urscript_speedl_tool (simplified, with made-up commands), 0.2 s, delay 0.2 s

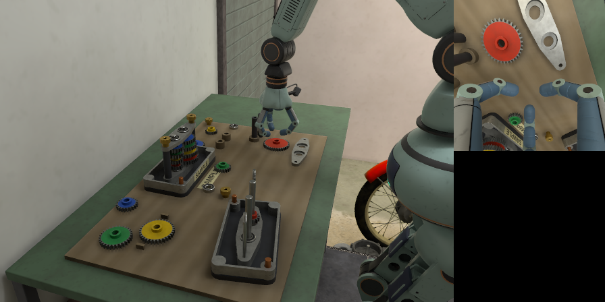R 137 497 1092, 0 100 -1, 16 -1 -99, 36, tips 0 -26 132, 22 13 132, -22 13 133. Base. Camera 1353, 0 45 89, 100 1 0

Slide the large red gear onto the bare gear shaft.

speedl(in_tool([0.057, -0.148, 0.055, -0.01, -0.01, 0.09]), a=5)
rq_move(192)
set_thumb([0.000, 0.000, 0.000])
set_index([0.000, 0.000, 0.000])
set_middle([0.000, 0.000, 0.000])
set_base([0.000, 0.000, 0.00])
